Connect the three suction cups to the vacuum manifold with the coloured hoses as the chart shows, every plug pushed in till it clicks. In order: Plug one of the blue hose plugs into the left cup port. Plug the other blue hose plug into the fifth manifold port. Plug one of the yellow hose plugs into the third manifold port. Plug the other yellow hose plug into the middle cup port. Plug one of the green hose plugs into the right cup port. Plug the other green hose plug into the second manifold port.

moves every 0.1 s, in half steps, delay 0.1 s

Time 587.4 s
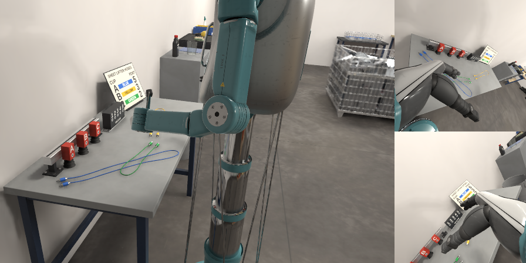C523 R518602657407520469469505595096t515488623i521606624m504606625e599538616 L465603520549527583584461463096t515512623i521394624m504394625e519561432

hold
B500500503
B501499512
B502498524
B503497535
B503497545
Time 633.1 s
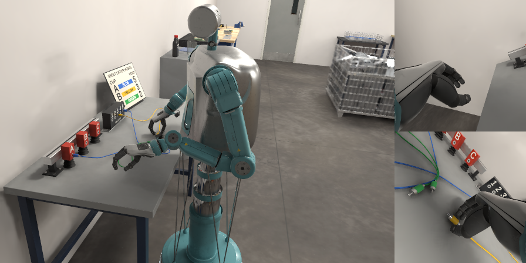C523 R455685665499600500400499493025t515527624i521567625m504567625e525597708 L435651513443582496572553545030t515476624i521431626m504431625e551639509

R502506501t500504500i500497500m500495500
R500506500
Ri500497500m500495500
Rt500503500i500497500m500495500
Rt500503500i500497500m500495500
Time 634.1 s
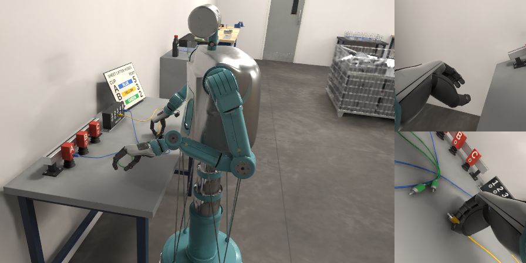C523 R455686665501600500400501492011t515531625i521559625m504554626e524596708 L436651513443582496572553545030t515476624i521431626m504431625e551639509

Rt501504499i500501500m500498499
Rt501511497i500496499m500496498
R497490498500502500500t502519494i499491497m500494497
R487464494497508501500t502523492i499488495m500493497
R462452482491520499500m501492496
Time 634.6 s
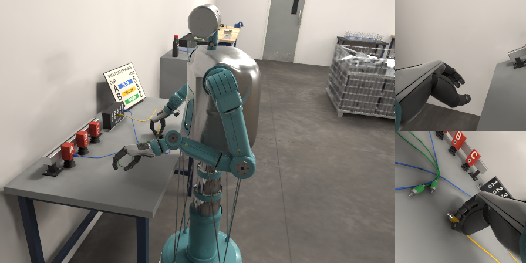C523 R455684665501600500400501494008t515533624i521559625m504554625e524596708 L436651513443582496572553545030t515476624i521431626m504431625e551639509

R429460466484538494500
R404470457478550493500
R394476453477556492500
R392478449477556492500
R391474444474558492500
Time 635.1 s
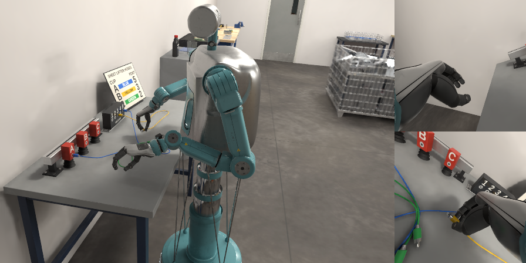C523 R433675655503598482406509533007t515534624i521558625m505554625e513609703 L435651513443582495572552545030t515476624i521431626m504431625e551639509

R397478438473560489500
R415486426473560482500
R437494412475560476500
R460500401474560471500e418542382
R477506395473558468500e431528384
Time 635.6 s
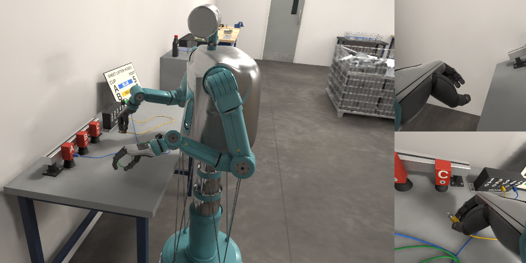C523 R411671634502591458440535572007t515534624i521558625m505554625e490633676 L435651513443582495572553545030t515476624i521431626m504431625e551639509

R482508394472558467500e443518384
R484510395473556468500e450506399
R485508403474550471500e450490430
R487508419479542474500e457484457
R491506438483534479500e467486470
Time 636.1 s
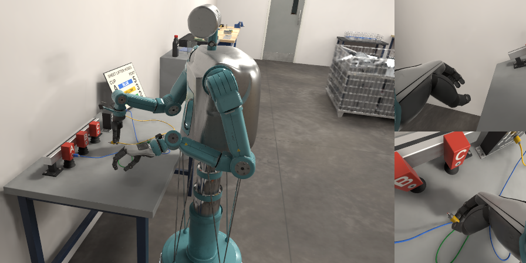C523 R407673605501577436494564576007t515534624i521558625m505554625e474636649 L435651513443582496572553545030t515476624i521431626m504431625e551639509

R495504458487524487500e479490481
R497502479494512494500e491496492
Re498498499
hold
hold
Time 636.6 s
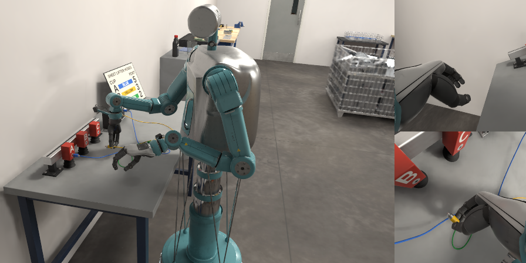C523 R406674598497572431510569572007t515534624i521558625m505554625e469633644 L435651513443582496572553545030t515476624i521431626m504431625e551639509

hold
hold
hold
R499500502
hold
hold
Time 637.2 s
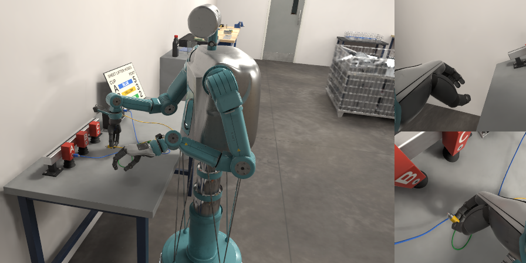C523 R406674598497572431510569572007t515534624i521558625m505554625e469633644 L436651513443582496572553545030t515476624i521431626m504431625e551639509

hold
R478498504501502503500e484490509
R453498509500504507500e466478515
R436498513502504508500e454466518
R431498514502504508500e453464509
R435498514500502507500e459468497
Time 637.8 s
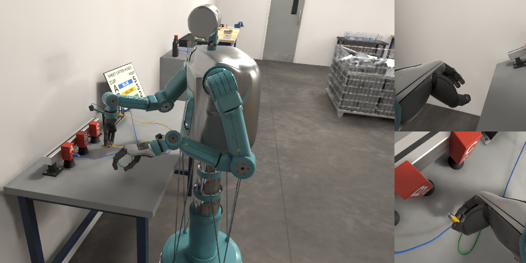C523 R397674599493572431509569572007t515534624i521558625m505554625e463629647 L435651513443582496572552545030t515476624i521431626m504431625e551639509

R444498511499502504500e466472489
R457498507
R468500505
R481500504
R486500503
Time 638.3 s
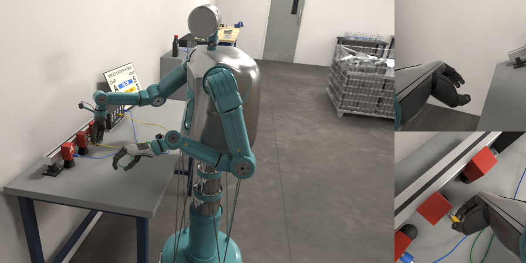C523 R383673602490572431508569572007t515534624i521558625m505554625e454622644 L435651513443582496572553545030t515476624i521431626m504431625e551639509

R489498502500502500500
R487498501
R484496502499504497500
R481494504499506497500
R476492503
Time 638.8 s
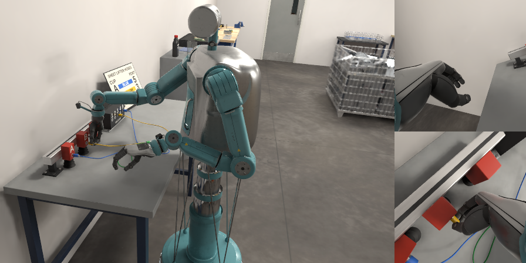C523 R381673602490572431510569571007t514534624i521558625m504554626e452619642 L436651513443582496572553545030t515476624i521431626m504431625e551639509

R474494502500504500500
R473492504500504500500
R473490504500504500500
R477490502499504502500
hold
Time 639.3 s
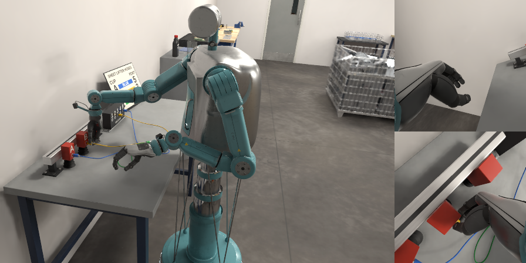C523 R379673603492573432515569571007t512535624i520559625m504555626e448615640 L436651513443582496572553545030t515476624i521431626m504431625e551639509

hold
R486492503
R494494501
R502496501
R509496501
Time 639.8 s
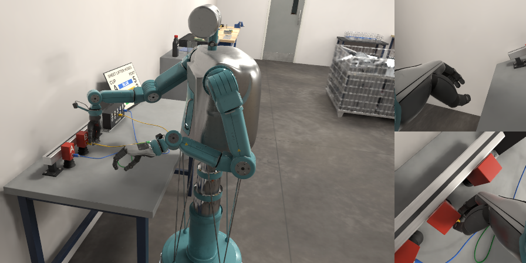C523 R379673603490572432515569571007t513535624i520559625m504556626e449616640 L436651513443582496572553545030t515476624i521431626m504431625e551639509

R509498501
hold
hold
R503500499t502519493m500491496 L499506473491506492500
R502498501t501512496i500494498m500497498 L502512443481514482500
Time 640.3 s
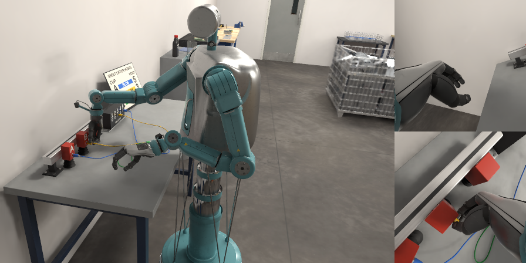C523 R380673603489572431514569571007t515535624i521558625m505555626e451618642 L435651513443582496572552545030t515476624i521431626m504431625e551639509

R502496501t501500499i500503500m500507499 L520518424470528480500
R503492507t500491500i500510501m500511499 L544522424466538479500
R512472522t500489500i500510500m500513499 L578520441462546482500
R522454539m500509500 L602516467464550485500e574364390
R543454558501496503500i500503500 L614512495469550489500e577366429
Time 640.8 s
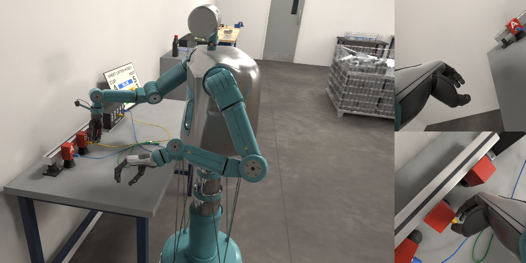C523 R380670605489572432515569571023t515528624i521567625m504565625e451619644 L445656496455588486588547509030t515476624i521431626m504431625e557623478

R565464572501492506500 L613514511473548489500e575388471
R580476582503490507500 L601526518477540494500e568426510
R587482585504488505500 L580538517482532498500e558462532
R589486586506488506500e577504607 L542548509490518501500e529502532
R588486588504488508500e578478627 L507548500e502526518
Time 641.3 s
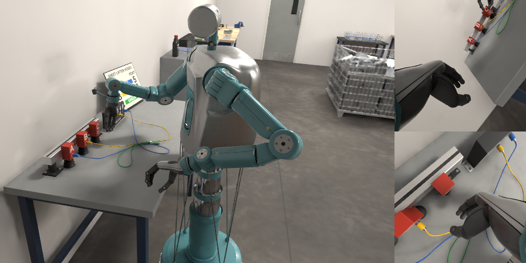C523 R397661624490573433506568573031t515524624i521570625m504569625e466626665 L472662498454587483585538464030t515476624i521431626m504431625e575598472

R589488586503486507500e584460626 L494532498e493524507
R592486586504486505500e592454610 Le494508501
R591486587503488507500 L500500500e498500499
R589486586503488507500 Le498500499
R582486579504488505500
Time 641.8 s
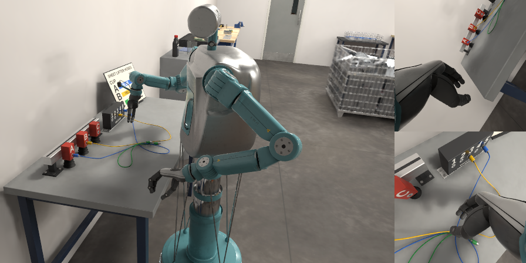C523 R421657647491575435493565576031t515524624i521570625m504569625e490617695 L473669498454587483584537461030t515476624i521431626m504431625e576602475

R571488570504488505500e596450543 L498500499498500499500
R559492556504492505500
R546494543503494502500
R525496524502496501500
hold
